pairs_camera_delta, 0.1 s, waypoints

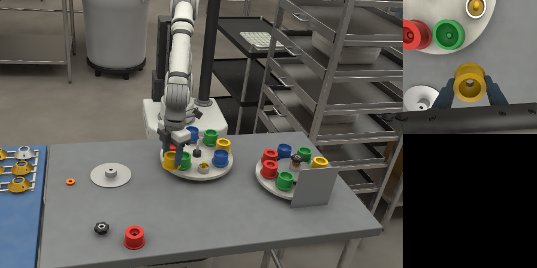R -96 78 1370, -10 85 52, 66 45 -60, 50. Base. Camera 912, 10 -85 -52

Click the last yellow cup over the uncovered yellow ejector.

position x=+49 y=-16 z=+26 rotation rx=+0.5 ry=+0.0 rz=-0.7 grip=-8 | base forward=+0 left=+0 turn_left=+0.0
